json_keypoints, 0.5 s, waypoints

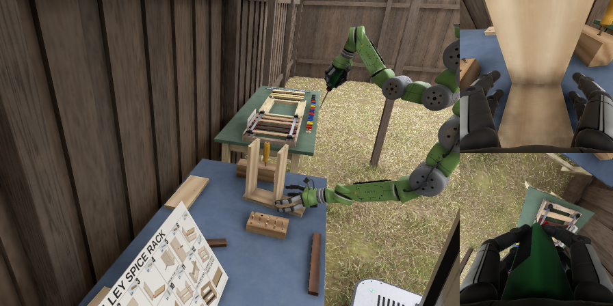R 569 -418 435, 32 -12 -94, 80 56 20, 18, tips 19 -16 145, 18 18 145, -18 18 145, -18 -18 145. L 593 125 35, 93 1 -38, 2 -100 0, 118, tips 18 67 146, 18 -67 146, -18 -67 147, -18 67 147. Base. Camera 283 1239 790, 42 -80 -43, -88 -48 3
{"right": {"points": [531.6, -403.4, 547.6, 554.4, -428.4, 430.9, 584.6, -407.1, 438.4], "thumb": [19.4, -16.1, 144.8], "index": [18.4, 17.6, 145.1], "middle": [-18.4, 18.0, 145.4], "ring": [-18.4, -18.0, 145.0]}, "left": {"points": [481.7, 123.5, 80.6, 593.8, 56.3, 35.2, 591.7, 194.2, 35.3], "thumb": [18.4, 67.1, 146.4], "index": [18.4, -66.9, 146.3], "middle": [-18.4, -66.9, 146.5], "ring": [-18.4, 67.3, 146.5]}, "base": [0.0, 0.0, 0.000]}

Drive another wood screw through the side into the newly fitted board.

{"right": {"points": [531.1, -403.2, 548.7, 559.9, -424.0, 433.5, 578.2, -411.1, 438.0], "thumb": [18.1, 11.8, 129.8], "index": [18.4, -24.4, 117.1], "middle": [-18.4, -23.9, 118.5], "ring": [-17.4, 22.2, 121.0]}, "left": {"points": [498.7, 123.8, 74.0, 610.7, 56.7, 28.3, 608.5, 194.5, 28.4], "index": [18.4, -66.9, 146.4], "middle": [-18.4, -66.8, 146.6], "ring": [-18.4, 67.2, 146.6]}, "base": [-0.1, -0.2, 0.000]}
